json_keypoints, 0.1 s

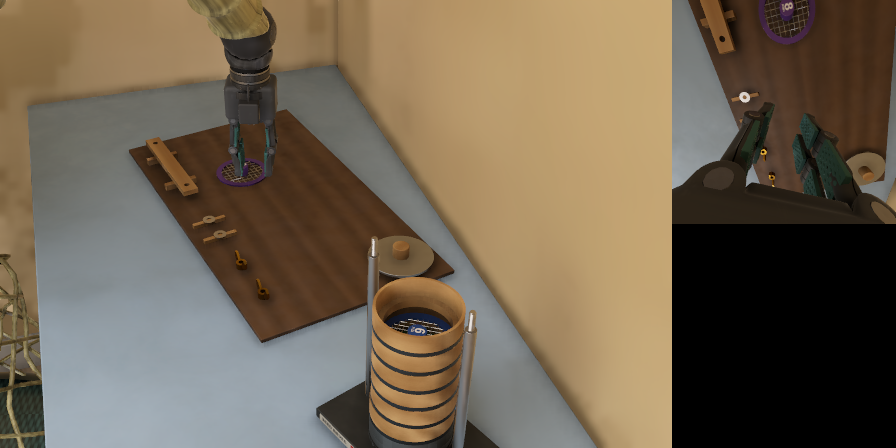R 634 39 137, -1 -1 -100, 100 -8 -1, 37. Base. Camera 693 -1276 942, 5 81 -58, 100 -6 0
{"arm": {"points": [635.4, 40.2, 257.1, 605.9, 41.6, 137.4, 662.3, 37.2, 136.8]}, "base": [0.0, 0.0, 0.000]}

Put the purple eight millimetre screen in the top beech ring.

{"arm": {"points": [624.8, 92.6, 239.9, 595.5, 96.9, 120.2, 651.5, 89.1, 119.6]}}
